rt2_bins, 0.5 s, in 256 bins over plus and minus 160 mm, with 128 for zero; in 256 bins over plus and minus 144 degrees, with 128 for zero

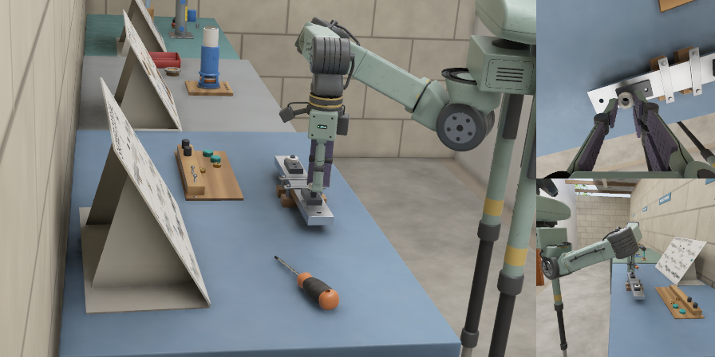R 541 271 86, 0 0 -100, -7 -100 0, 24. Base. Camera 572 1896 681, 4 -94 -35, -100 -6 7

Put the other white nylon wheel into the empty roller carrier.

0 128 128 121 128 128 128 255 128 128 128
